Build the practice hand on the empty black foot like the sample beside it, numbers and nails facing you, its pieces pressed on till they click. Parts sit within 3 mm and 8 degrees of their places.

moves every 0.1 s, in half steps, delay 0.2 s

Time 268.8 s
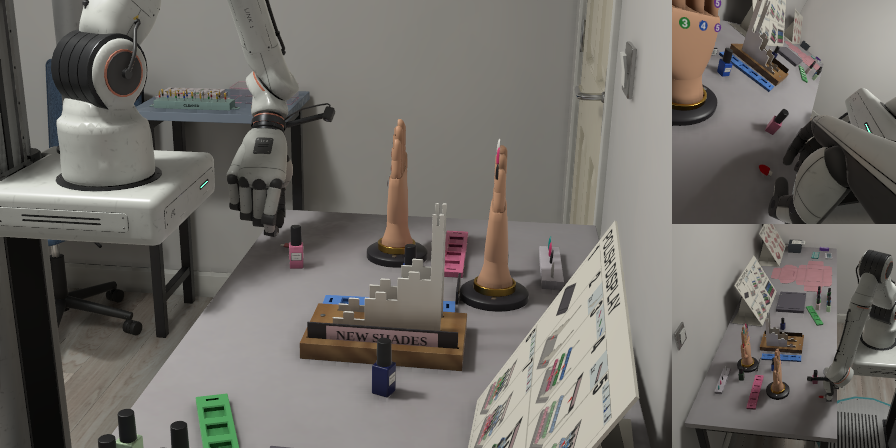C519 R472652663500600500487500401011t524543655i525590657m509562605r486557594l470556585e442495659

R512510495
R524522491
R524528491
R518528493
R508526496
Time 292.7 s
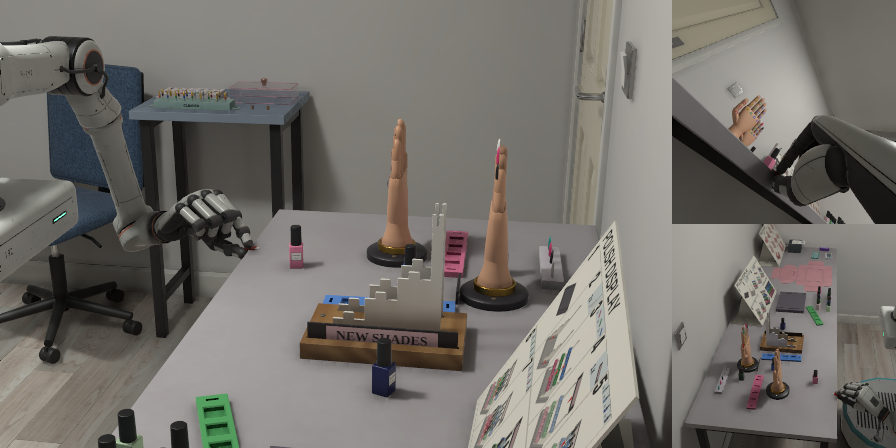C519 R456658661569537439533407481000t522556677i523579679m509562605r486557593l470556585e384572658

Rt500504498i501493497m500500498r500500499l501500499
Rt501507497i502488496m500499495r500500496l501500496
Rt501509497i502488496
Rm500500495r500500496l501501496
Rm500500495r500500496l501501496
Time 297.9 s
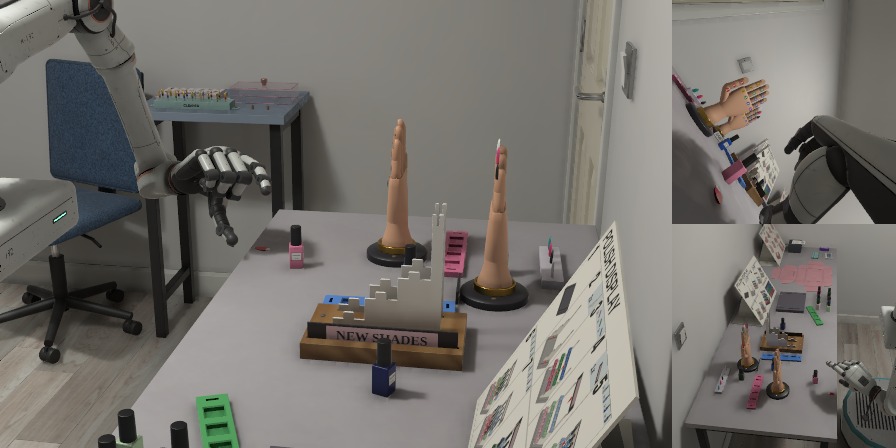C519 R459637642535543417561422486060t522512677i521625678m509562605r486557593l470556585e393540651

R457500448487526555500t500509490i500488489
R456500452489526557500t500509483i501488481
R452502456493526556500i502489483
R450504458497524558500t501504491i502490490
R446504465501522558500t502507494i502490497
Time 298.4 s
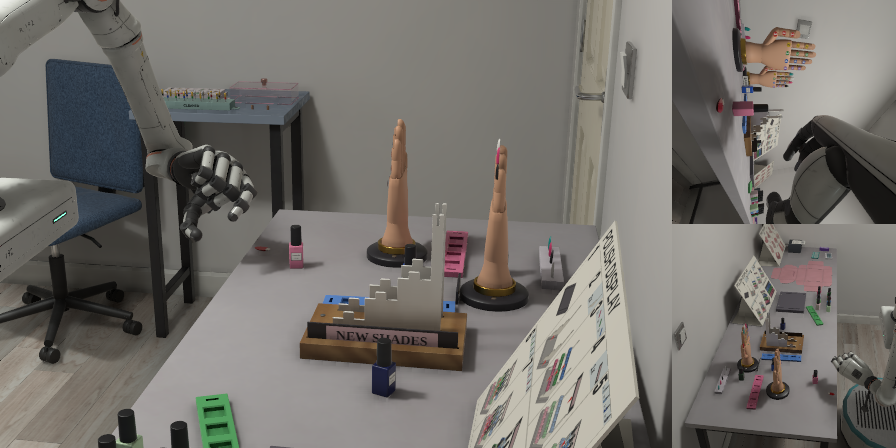C519 R444637626487535407589463473032t522529661i523602660m509562605r486557593l470556585e396532646

R445504471503522558500t502513495i501494499
R443504477507520560500t502510497i501494500
R443504483511518558500t501506499
R443504489515518557500t500502500
R444504493519516557500
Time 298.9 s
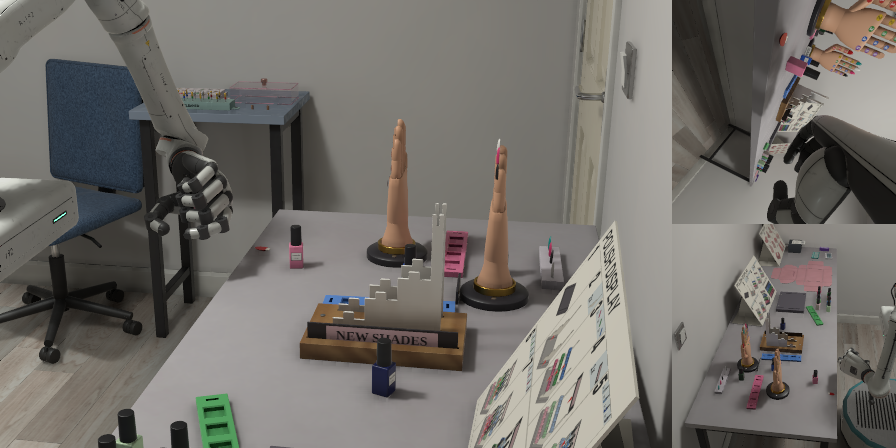C519 R427638619454520414588515456014t525541655i525591657m509562605r486557593l470556585e399526641

R444504499523516555500t500502500
R446504505527514553500t500500499i500497498m500500499l500500499
R448506508531514553500t500501500i500500499m499500500l501500500
R451504514534514550500
R453504520538512548500m500500501
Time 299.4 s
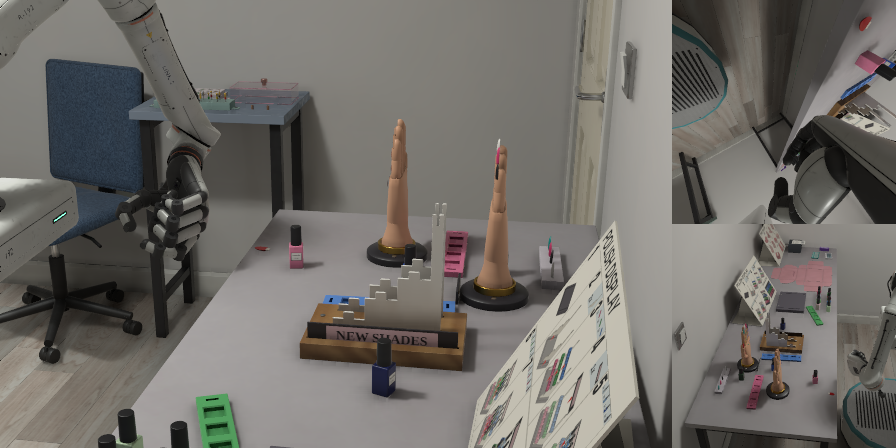C519 R411639620436506424560566455011t524543654i525589656m509562605r486557593l470556584e402521636

R459504522538510540500
R475502515525508525500
hold
hold
R500498498
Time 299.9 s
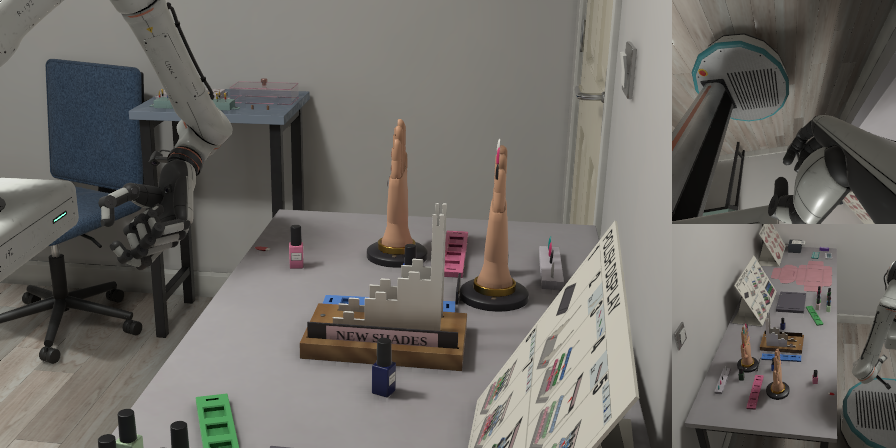C519 R402639625430502429532590471011t524543655i525590656m509562605r486557593l470556585e405518632

R496498500504502502500
R485500515521504515500
R473502529539506528500
R472502541552506532500
R476502547557506529500
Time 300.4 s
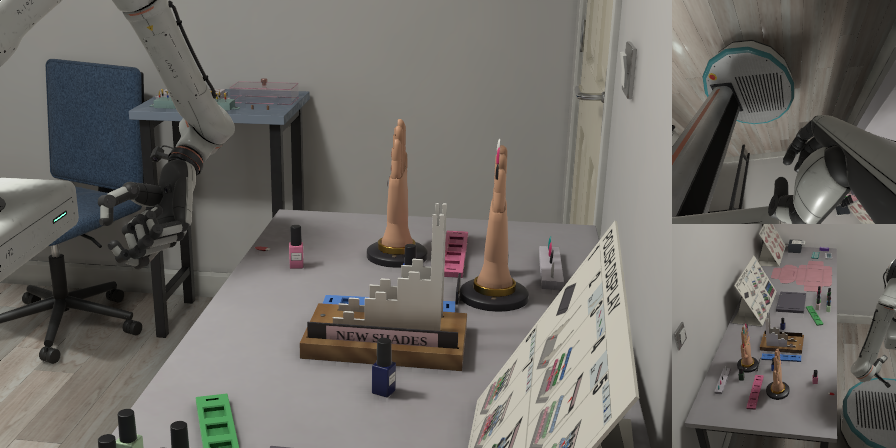C519 R400640627428504431525595480011t524543655i525590656m509562606r486557593l470556585e405516630

R483500553559508525500
R491500555559508519500
R501498558563508511500
R509498560562508505500
R521496563564508499500
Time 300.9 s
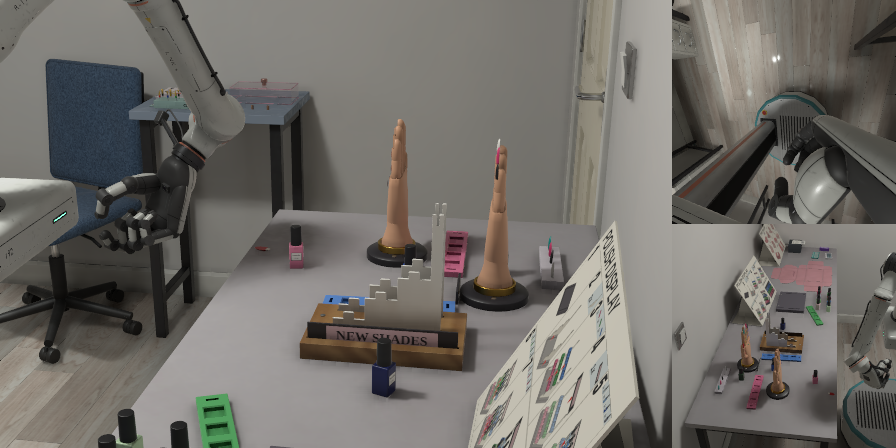C519 R395641641423519440501595530011t524543655i525590656m509562606r486557593l470556585e407512623

R533498564564508491500
R547498564561510483500
R557498559557510477500
R573498555555512471500
R582498546550512466500
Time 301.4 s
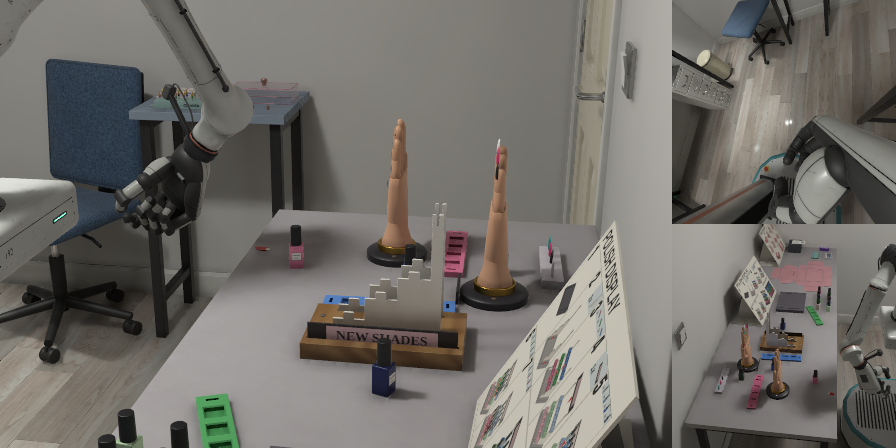C519 R403643660423552464507563577011t524543655i525590656m509562606r486557593l470556585e408506615

R590500534542512460500
R595500523534512456500
R599502509526512457500
R600502497520514457500
R597502483512514457500
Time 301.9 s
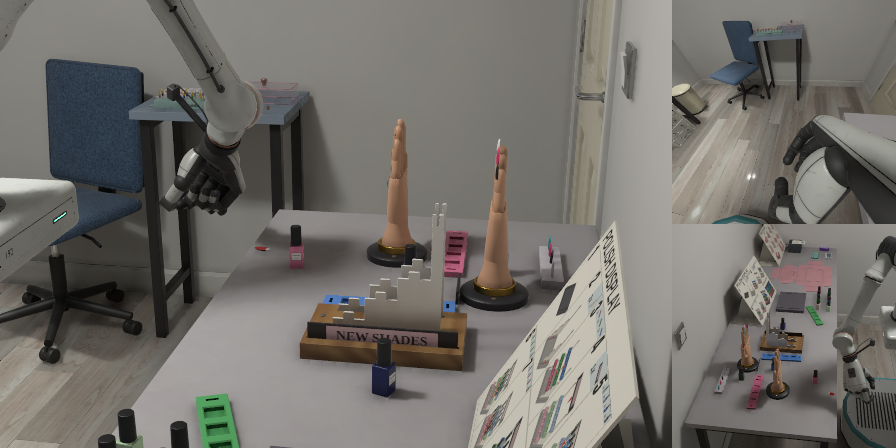C519 R431646673447585499531520593011t524543655i525590656m509562606r486557593l470556585e409502607

R595504473506512458500
R590506464502512460500
R588506454496512462500
R579510444492512466500
R571512441488512469500
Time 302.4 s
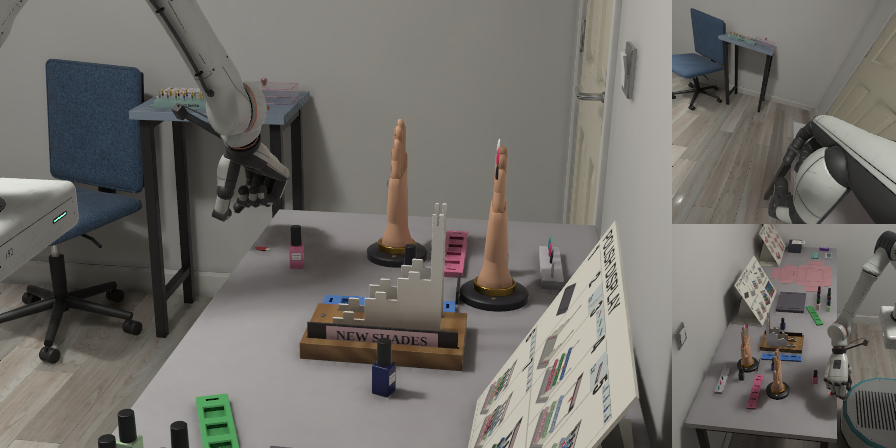C519 R458648666481598508544502590011t524543655i525590656m509562606r486557593l470556585e409499601

R552514447489510477500
R534514458489506484500
R517512475494502490500
R506504492
R500500498
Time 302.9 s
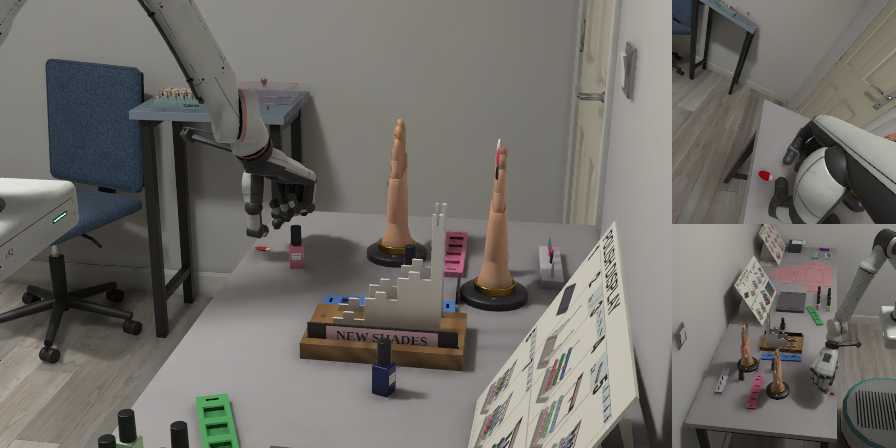C519 R472652654499600501551500586011t524543655i525590656m509562606r486557593l470556585e411500599

hold
hold
hold
hold
R486508507500490500500
R475520515500480500500
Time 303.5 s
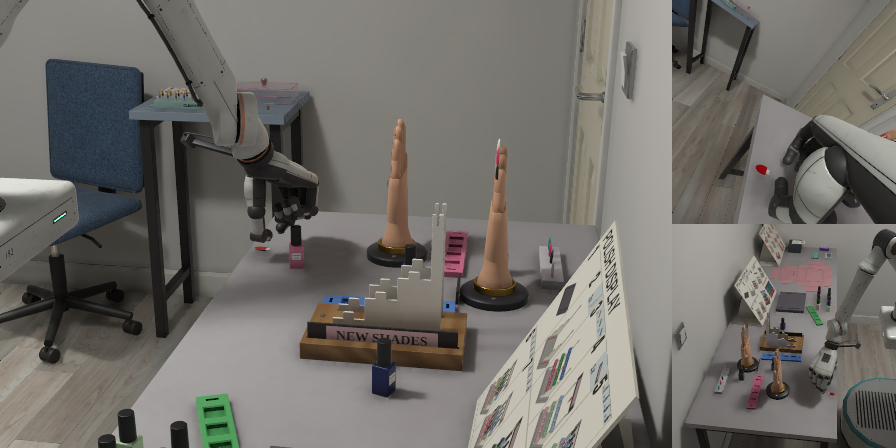C519 R472652654500600500550500587011t524543655i525590656m509562606r486557593l470556585e411500599

R473528517500478500500
R479528513500482500500
R486526505500490500500
R494520500
R498510498
